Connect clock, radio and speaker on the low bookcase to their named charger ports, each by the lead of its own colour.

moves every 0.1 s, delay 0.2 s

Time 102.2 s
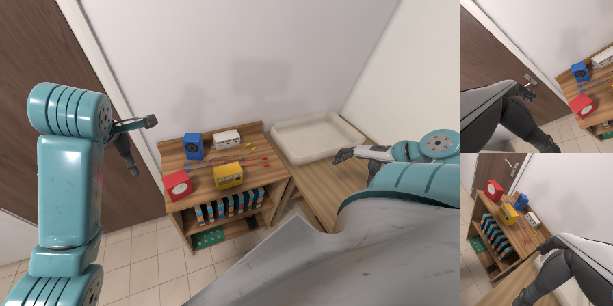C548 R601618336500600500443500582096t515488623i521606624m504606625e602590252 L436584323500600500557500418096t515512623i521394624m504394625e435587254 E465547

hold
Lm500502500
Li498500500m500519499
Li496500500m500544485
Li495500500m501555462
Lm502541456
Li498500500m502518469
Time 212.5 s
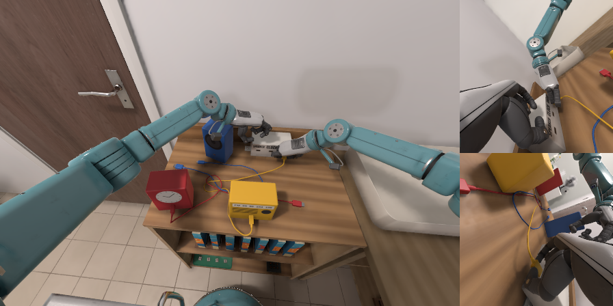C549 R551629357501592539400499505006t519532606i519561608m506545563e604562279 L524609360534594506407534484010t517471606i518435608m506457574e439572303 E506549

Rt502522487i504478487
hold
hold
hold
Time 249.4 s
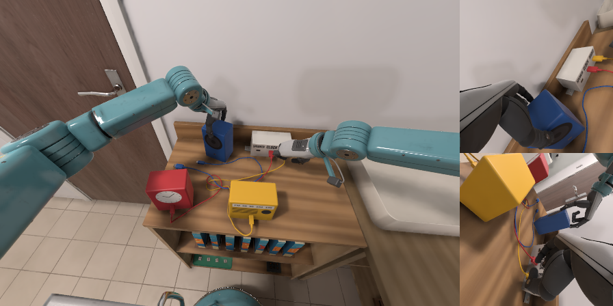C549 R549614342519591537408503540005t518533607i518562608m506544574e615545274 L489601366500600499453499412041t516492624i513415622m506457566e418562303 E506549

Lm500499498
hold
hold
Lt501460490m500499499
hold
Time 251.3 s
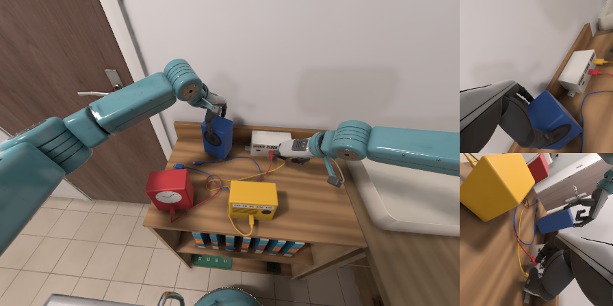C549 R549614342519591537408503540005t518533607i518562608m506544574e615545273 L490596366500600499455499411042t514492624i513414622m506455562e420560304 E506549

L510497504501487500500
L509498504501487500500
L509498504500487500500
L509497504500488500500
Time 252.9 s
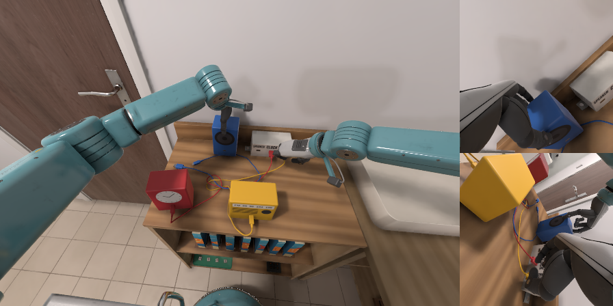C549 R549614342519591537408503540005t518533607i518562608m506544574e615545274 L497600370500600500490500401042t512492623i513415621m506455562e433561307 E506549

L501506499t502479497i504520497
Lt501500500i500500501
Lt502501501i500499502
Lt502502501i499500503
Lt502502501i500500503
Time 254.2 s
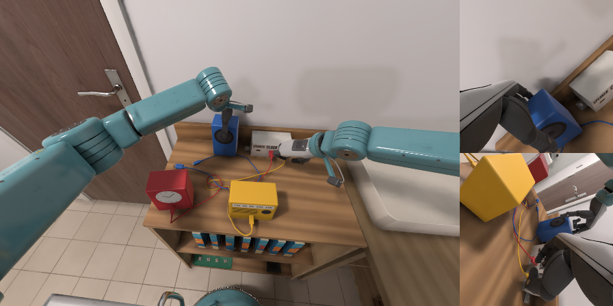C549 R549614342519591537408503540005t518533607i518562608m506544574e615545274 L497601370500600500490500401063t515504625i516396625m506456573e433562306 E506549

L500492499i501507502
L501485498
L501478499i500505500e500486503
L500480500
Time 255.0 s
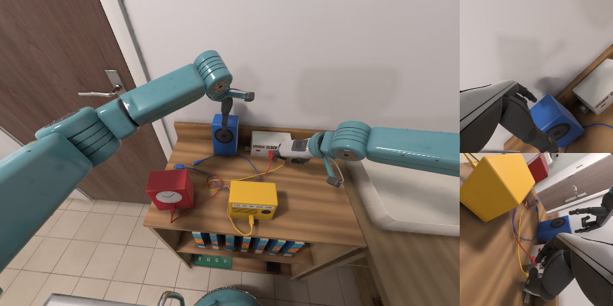C549 R549615342519591537408503540005t518533607i518562608m506544574e615545274 L497593370500600500489500401059t515504625i516405626m506457574e433557308 E506549

hold
hold
L500500500
hold
hold
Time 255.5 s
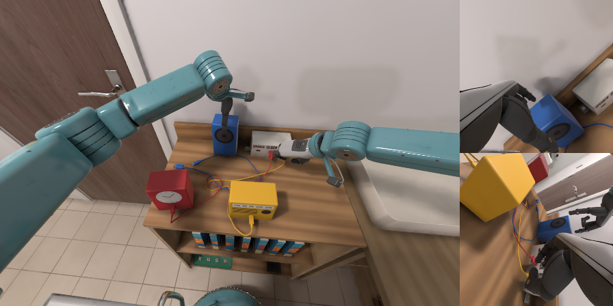C549 R549615342519591537408503540005t518533607i518562608m506544574e615545274 L497593370500600500489500401060t515504625i515402626m506457574e433557308 E506549

R497496503 L494499498t500495500i500505500
R493490506 L487498496500499500500t500492499i500510497
R488484511501499500500 L478498493500497500500t500490494i500510494
R484480515 L472498491500494500500t500489489i500510488
R480479517501499500500 L469499489500490501500t501488484i501511485
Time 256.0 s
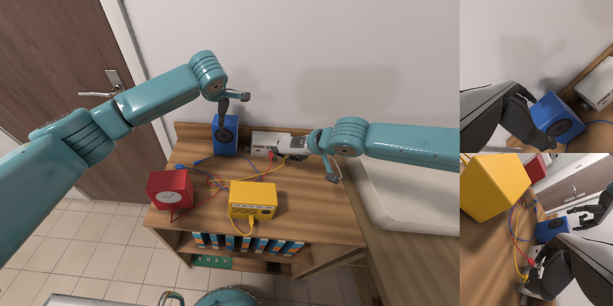C549 R546611345519591538408503539005t518533607i518562608m506544574e613543276 L492592368500600500491500400047t515496623i515412623m506457574e428558307 E506549

R477478520502499499500 L468502487500488501500t501490487i501510488
R476480521502499499500 L468507486499487501500t501489492i501510494
R475481522502499500500 L468511486499486501500t501490497i501509499e478505492
R474484523e473491518 L472517485500486501500t501489499i500505500
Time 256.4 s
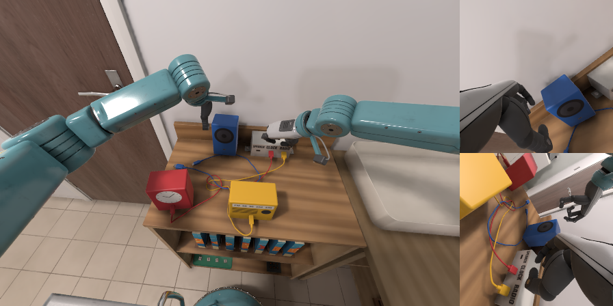C549 R537602353519590540407503538005t518533607i518562608m506544574e605539283 L478593363499600500508500400026t516482607i516426608m506457574e418560304 E506549

R473486523501499500500 L476522485500487501500i501505500
R472487523502498500500 L480526487499487501500t500500499i501502499
R472490523502498500500 L485531489499486501500t500498498i502510496m500500498
R471492523502499500500 L491534491499486501500t500502500i500503500m500500501
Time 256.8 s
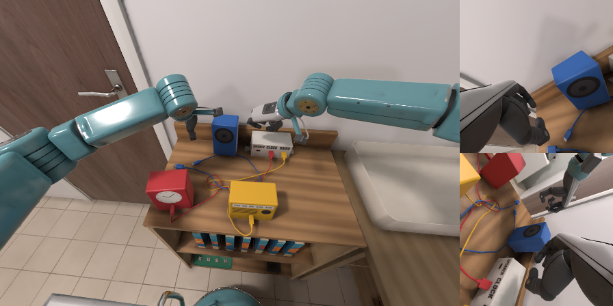C549 R524595364518589542407502536005t518533607i518562608m506544574e593537290 L467604356498600499531500405013t517473606i518433607m506457574e411564300 E506549

R470494523502499500500 L495535493500487501500t501498501m500500501
R469497522502499500500 L498533495500490501500t500495499i500504499m499500500
R469500521502499500500 L500531497500492501500t501487495i502511494m500500497
R470503519502499500500 L501525498t500499500i500501500m500500501e506508498
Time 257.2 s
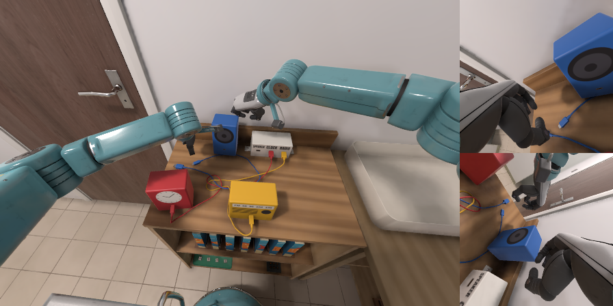C549 R512593373517588544406501535005t518533607i518562608m506544574e577538296 L464617354497600498545500411009t517471606i518437607m506457574e413572297 E506549

R473505515502499500500 L501517499t500504502i499494503m500500502
R479505511502499500500 L500508499
R486505507 L501503499
R493503504
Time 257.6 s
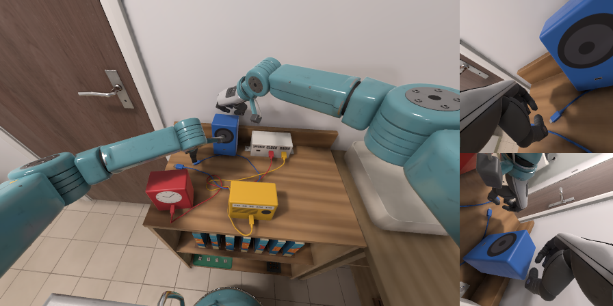C549 R501595380517587546406501533005t518533607i518562608m506544574e562542298 L465625353497600498549500413008t518470606i518437607m506457574e414575296 E506549

hold
hold
hold
hold
hold
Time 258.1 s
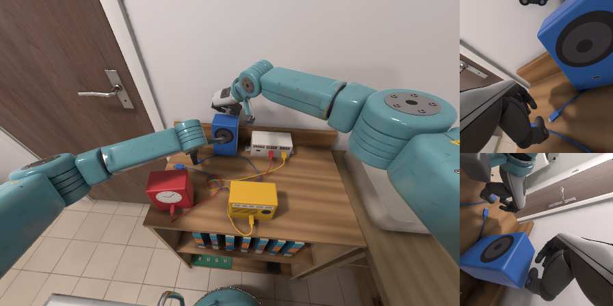C549 R499595381517587546406501533005t518533607i518562608m506544574e559543298 L465625353497600498549500413010t517471606i518435608m506457574e414575296 E506549

hold
L507508504
L513517508500499500500
L516523509
L514524508
L508520504
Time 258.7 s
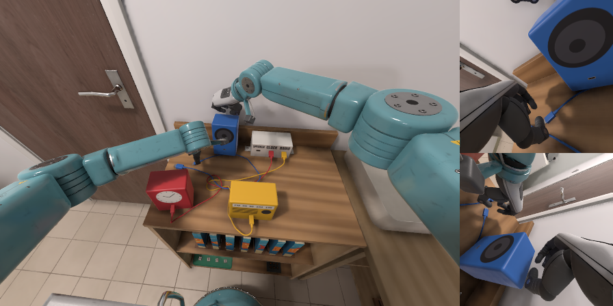C549 R499595381517587546406501533005t518533607i518562608m506544574e559543298 L468629355497600498549500413010t517471606i518435608m506457574e420577297 E506549

L503514501
L500507500
hold
hold
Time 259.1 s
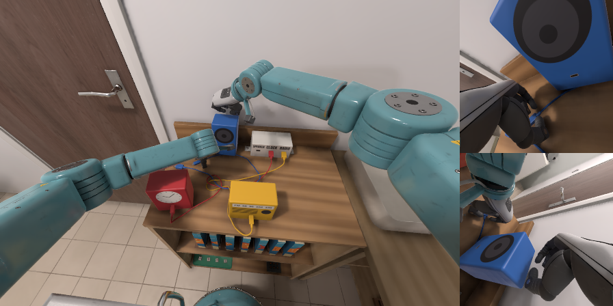C549 R499595381517587546406501533005t518533607i518562608m506544574e559543298 L471637357497600498549500413010t517471606i518435608m506457575e424580296 E506549

L500501500
L500502500
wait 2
Lt500497500i500502501
Lt500495500i500504501
Li500505500
Lt500497500i500505500
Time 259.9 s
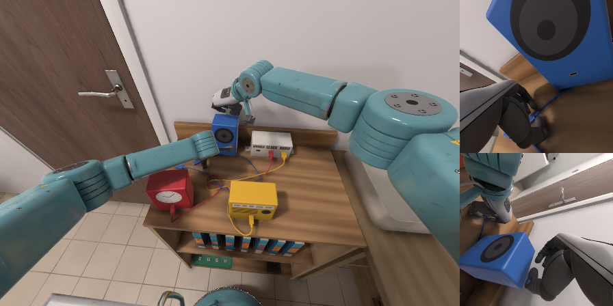C549 R499595381517587546406501533005t518533607i518562608m506544574e559543298 L471637357497600499549500413008t517470606i518436608m506457574e424580296 E506549

Lt500498500i500505500
hold
Lt500498500i500505501
Lt500498500
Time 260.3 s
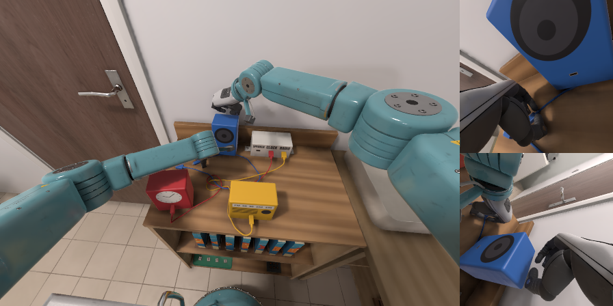C549 R499595381517587546406501533005t518533607i518562608m506544574e559543298 L471637357497600499549500413001t517465607i518442608m506457574e424580296 E506549

Lt500497500i500505500
Lt500501499i500501499
Lt501493495i502508495m500500498
Lt502485490i503514490m500500497
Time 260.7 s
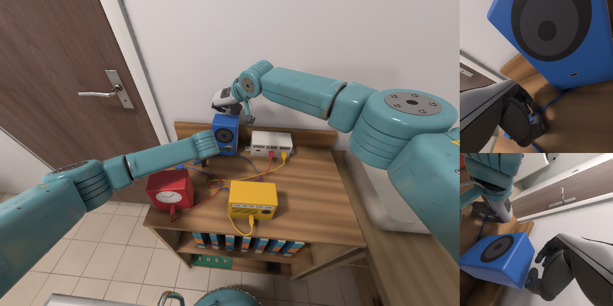C549 R499595381517587546406501533005t518533607i518562608m506544574e559543298 L471637357497600499549500413000t517464607i519445608m506457574e424580296 E506549

Lt503479486i504518486m500500497
Li504519486m500500497
Lt503481488m500500497
Lm500500497
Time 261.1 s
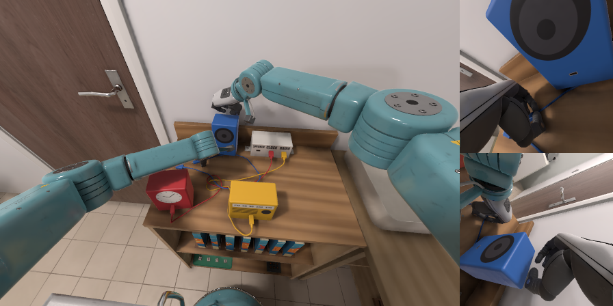C549 R499595381517587546406501533005t518533607i518562608m506544574e559543298 L471637357497600498549500413000t517461604i519447606m506457571e424580296 E506549

Lm500500497
Lt504480488i505520486m500500497
hold
Lt504480487i505520485m500500497
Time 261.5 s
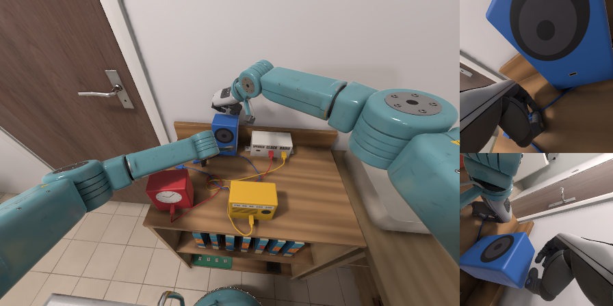C549 R499595381517587546406501533005t518533607i518562608m506544574e559543298 L471637357497600498549500413000t517461604i519447607m506457568e424580296 E506549

hold
hold
Li505521484m500499498
hold
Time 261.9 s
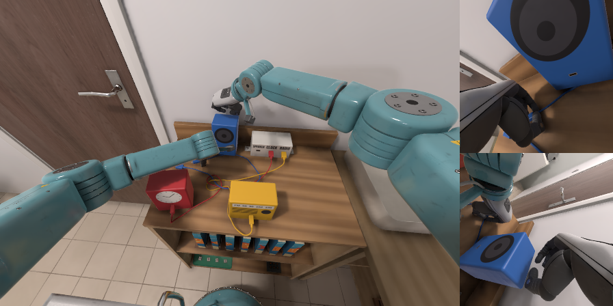C549 R499595381517587546406501533005t518533607i518562608m506544574e559543298 L472637357497600499549500413000t516461605i519447608m506456564e424580296 E506549

hold
hold
hold
hold
hold
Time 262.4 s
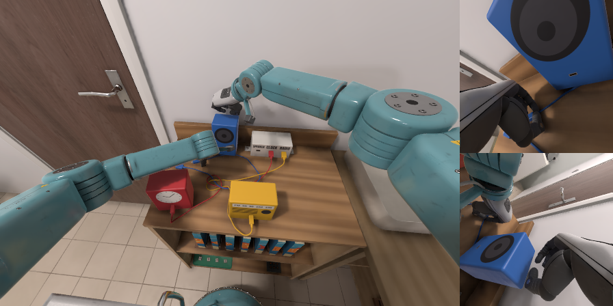C549 R499595381517587546406501533005t518533607i518562608m506544574e559543298 L472637357497600499549500413000t516461605i519447608m506456563e424580296 E506549

hold
hold
hold
hold
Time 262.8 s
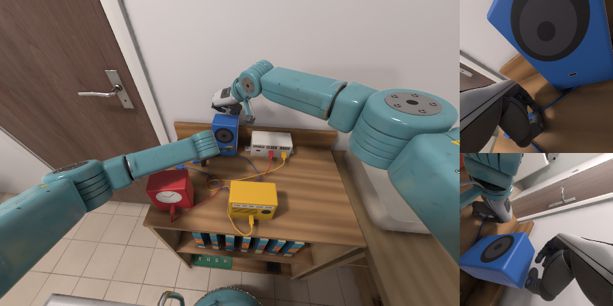C549 R499595381517587546406501533005t518533607i518562608m506544574e559543298 L472637357497600499549500413000t516461605i519447608m506456563e424580296 E506549

hold
hold
hold
hold
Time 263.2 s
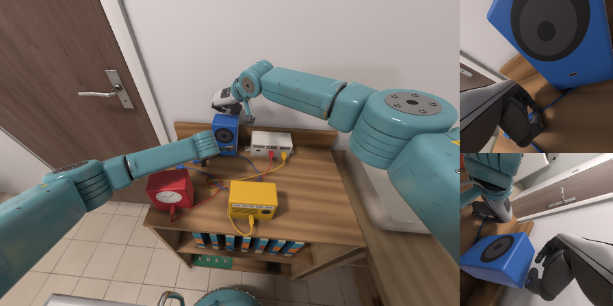C549 R499595381517587546406501533005t518533607i518562608m506544574e559543298 L472637357497600499549500413000t516461605i519447608m506456563e424580296 E506549

hold
hold
hold
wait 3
R499505500 L502497498
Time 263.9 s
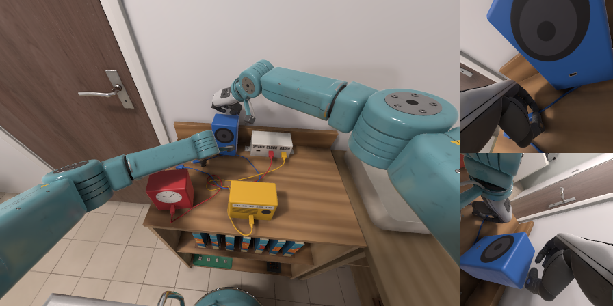C549 R499595381517587546406501533005t518533607i518562608m506544574e559543298 L471637357497600499549500413000t516461605i519447608m506456563e424580296 E506549

R499509501 L504491496
R500510500 L507486492
R501508500 L509486488t505479485m500499500
R501507500 L511488485e501497503
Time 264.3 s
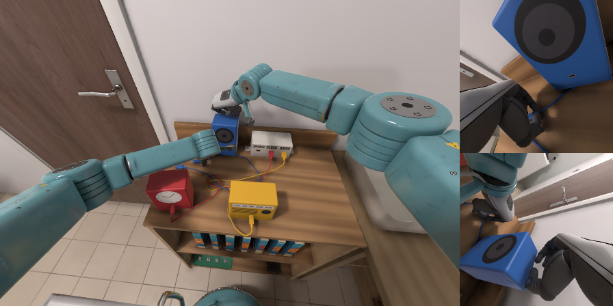C549 R498598381517587546406501533005t518533607i518562608m506544574e559545298 L473634355497600498549500413000t516461605i519447608m506456563e424579296 E506549

R500507500i500499500e500500499 L511491483
R501507500500500500500t500501500i500499500 L510494482
L510496481499500500500
L510496480
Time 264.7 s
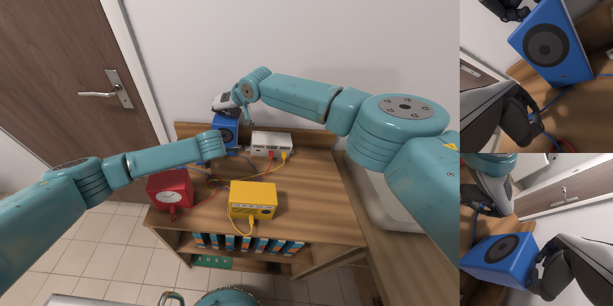C549 R498599381516587547406500533005t517532606i518561608m506544574e559545298 L478629348497600499549500413000t516461605i519447608m506455563e424579297 E506549

L509496479
L507497479
R501506500 L506497480
L505497482
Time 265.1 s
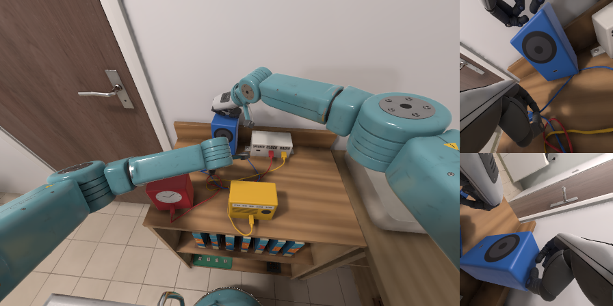C549 R498599381516587547406499533004t517533606i518561607m506544574e559545298 L482628339497600498549500413000t516461605i519447608m506455563e426581296 E506549

L504498485
L503498487
Rt501500501 L503498488
Ri500500502 L501499493
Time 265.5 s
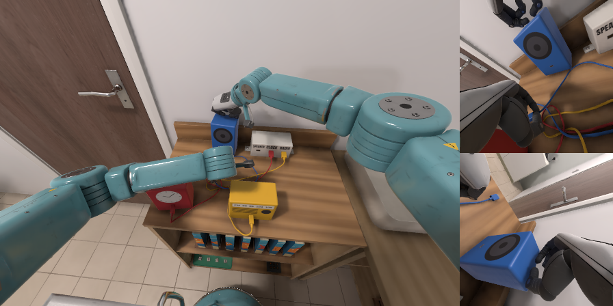C549 R498599381516587547406500533004t517533606i518561607m506544574e559545298 L484626331497600498550500413000t516461605i519447608m506455563e426583295 E506549

Rt501500502 L500500498
hold
Rt500499502
Ri499500501
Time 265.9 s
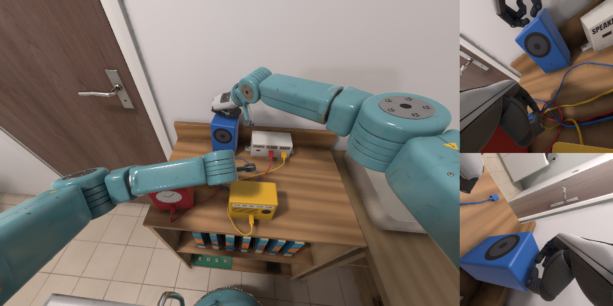C549 R498599381516587547406500533004t518534606i518560608m506544574e559545298 L484626330497600498549500413000t516461605i519447608m506455563e426583294 E506549

hold
L501500502
Le500496502
hold
L500501501
hold
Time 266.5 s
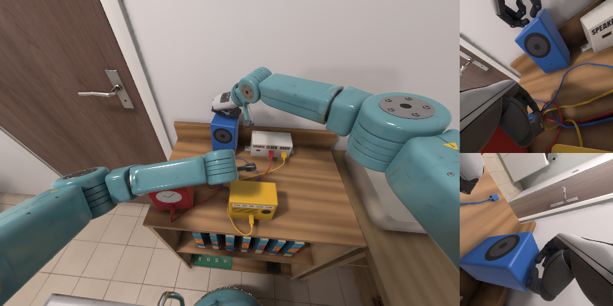C549 R498599381516587547406500533004t517534606i518560608m506544574e559545298 L484626330497600498549500413000t516461605i519447608m506455563e427583295 E506549

Ri499501501
Rt501498501
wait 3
R501503501 L501500503500508500500
R500500501i499502502 L502500505500516500500
R499499501 L501500506500519500500
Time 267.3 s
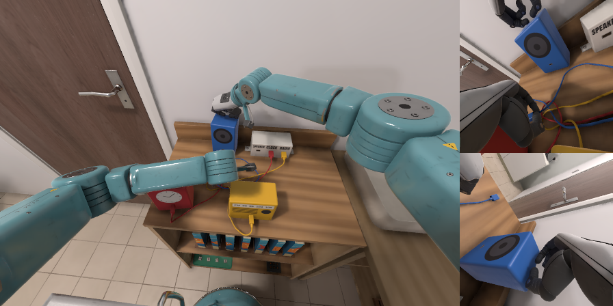C549 R498599381516587547406500533004t518533606i518560607m506544574e558545298 L484626330497600498548500412000t516461605i519447608m506455563e426582295 E506549

R500497501 L502499506500519499500
R500496500t499500500 L502499506500519499500
R500495500500501500500t499501499i500499499 L502500505500519500500
R499497498498507501500 L501500506500519500500e485490501
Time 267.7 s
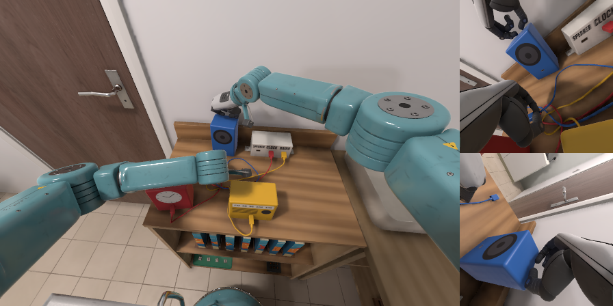C549 R498598381517587547406500533006t518532607i518562609m506544574e558544298 L485626333497600499522500402000t516461605i519447608m506455563e419579295 E506549

R498499496496512502500 L501500506500519499500e484489501
R497499494495515502500e495499500 L501500506500518499500
R497499494494516503500e494503500 L501501505500518499500
R497500494494516503500e494505499 L502501505500519499500
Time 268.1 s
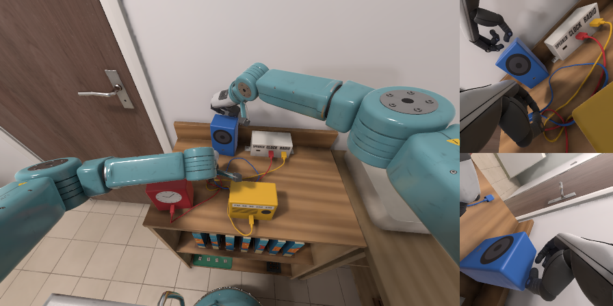C549 R498597379520589541410500544005t517533606i518561608m506544574e557542298 L486626335497600500494500400000t516461605i519447608m506455563e413575295 E506549

R497500495495514503500e495505499 L501501506500519499500
R498499497497509502500 L501501506500519500500
L501501506500519500500
L501501506500519499500
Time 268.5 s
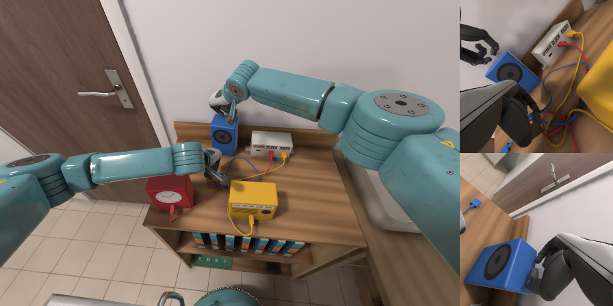C549 R497597376524593529422500562005t517533606i518561608m506544574e555544298 L486626337498600501466500406000t516461605i519447608m506455563e408572295 E506549

L501501506500518499500
L501502505500518500500
L501502505500519500500
L501501506500519499500
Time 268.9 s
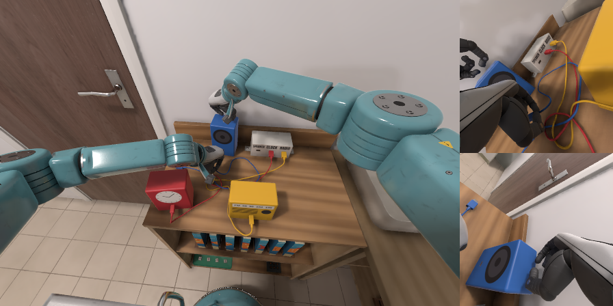C549 R497596376524593528423501563005t517533606i518561608m506544574e555544298 L487627340498600501442500419000t516461605i519447608m506455563e405568295 E506549

L501501505499519499500
L501501505499519500500e502487506
L501502505500519500500e503488506
L501502505500519499500
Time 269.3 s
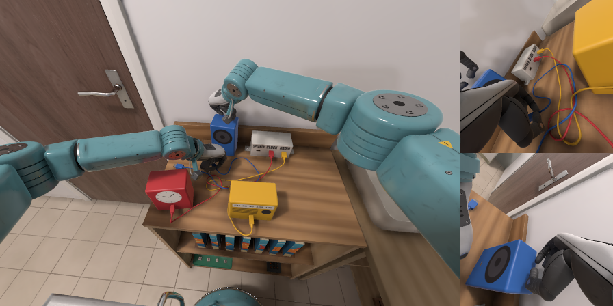C549 R497596376524593528423501563005t517533606i518561608m506544574e555543298 L487627342499600501421500439000t516461605i519447608m506455563e405564297 E506549

L501502505500519500500
L501502505500519500500
L501502505500519500500
L501502504499519500500
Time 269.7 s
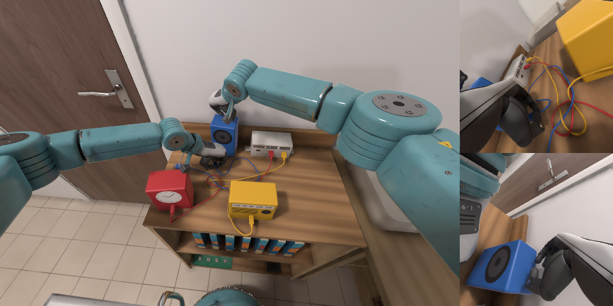C549 R497597376524593528423501563005t517533606i518561608m506544574e555544298 L488628344500600501407500463000t516461605i519447608m506455563e407562299 E506549

L501502504500519500500
L502502504500520499500
L502503505500519500500
L502504507500516500500
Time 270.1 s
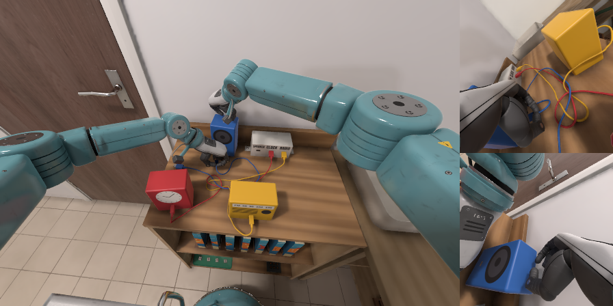C549 R497597376524593528423501563005t517533606i518561608m506544574e555544298 L488629346501600501401501490000t516461605i519447608m506455563e413565301 E506549

L502504507500512500500
L501502505
L500501502500502501500
hold
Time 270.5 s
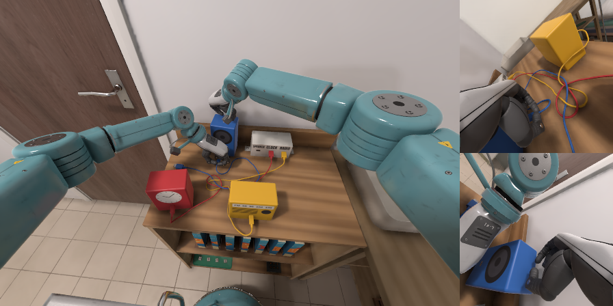C549 R497597376524593528423501563005t517533606i518561608m506544574e555544298 L489631349501600500401501511000t516461605i519447608m506455563e421566302 E506549

hold
hold
hold
hold
L499499499
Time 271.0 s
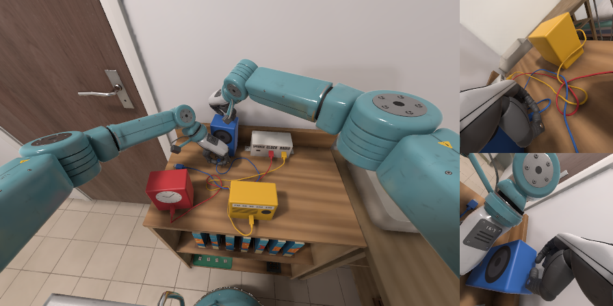C549 R497597376524593528423501563005t517533606i518561608m506544574e555544298 L489631349501600500401500512000t516461605i519447608m506455563e421566303 E506549

hold
hold
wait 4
R500507500 L503501504502498497500
R500512500 L505502507504496495500
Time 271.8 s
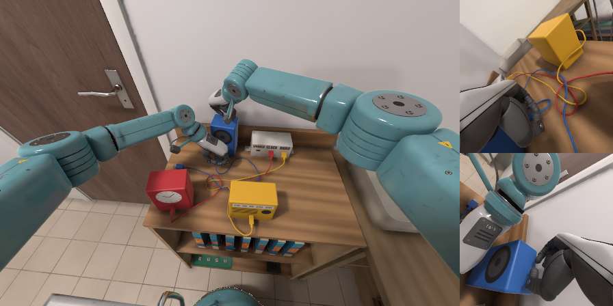C549 R497597377524593528423501563005t517533606i518561608m506544574e555544298 L489630349500600500401500512000t516461605i519447608m506455563e421566303 E506549

R500513499 L504502509505494495500
R500510499 L504501509505495496500
R500512498 L503501506503497497500
R500513498
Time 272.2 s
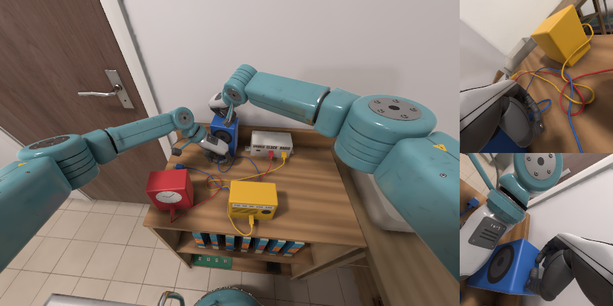C549 R497600377524593529423500563005t517533606i518561607m506544574e555546298 L491631353507600507400507505000t516461605i519447608m506455563e420568302 E506549

R500513498t501501500i500500501m500500499
Rt501503499i500497500m500500497
Rt502506498i501495499
Rt502506498i501495499m500500497
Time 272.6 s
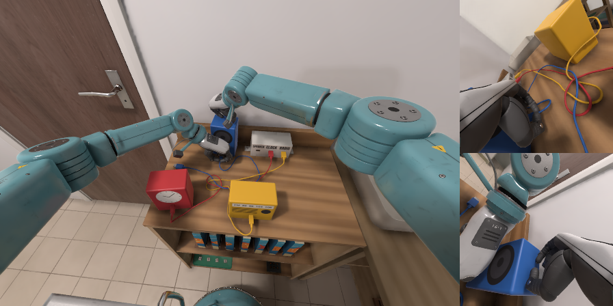C549 R496600377523593530423499563004t517533605i518560606m506544574e555546298 L491631354508599508400508504000t516461605i519447608m506455563e419569302 E506549

Rm500500497 L499500501
R501512497t500502500i500498501m500500497
Rt500499501i500499502m500500497
Rt500498502i500500503m500500497
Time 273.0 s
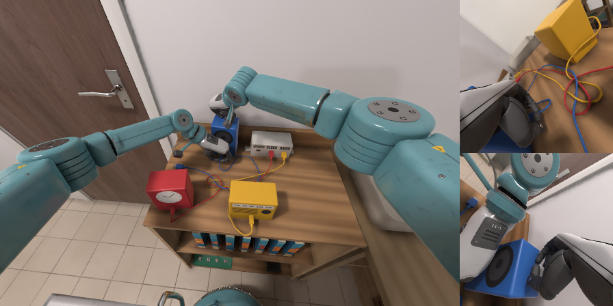C549 R496600377523593530423499564000t518539603i519557604m506544569e555546298 L491631353508599508400508504000t516461605i519447608m506455563e419568301 E506549

Rt500497502i500501503m500500497
hold
Rt500496502i500502503m500500501
Rm500500502
Rt500496502m500500503
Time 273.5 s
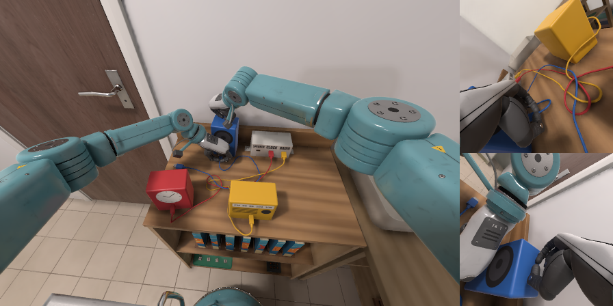C549 R496600377523593530423499564000t518538604i519558605m506544567e555546298 L491631353508599508400508504000t516461605i519447608m506455563e419568301 E506549

Ri499502503m500500503 L501500502500499501500
Rm500500503 L503500504500497501500
Rm500500503 L504500505
L503500506
L502500506
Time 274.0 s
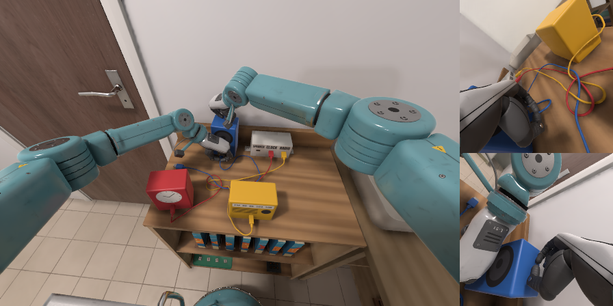C549 R496600377523593530423499564000t518537604i519558605m506544571e555546298 L492631355507599508400507502000t516461605i519447608m506455563e420568302 E506549

Rm500500501 L501500505
L500500505
Rt500496502m500500501 L501500505
Rt500497502 L501499505
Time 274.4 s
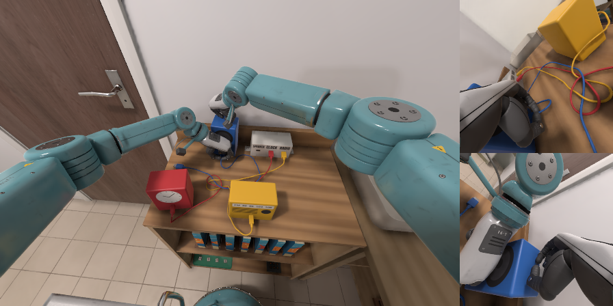C549 R497600377523593530423499564000t518537604i519559605m506543572e555546298 L493631356507599508400507502000t517461605i519448608m506455563e422568303 E506549

L501497505
Rt500499501i500500502m500500498 L500497505
Rm500500497 L499499505
Rm500500497 L499501505500499500500
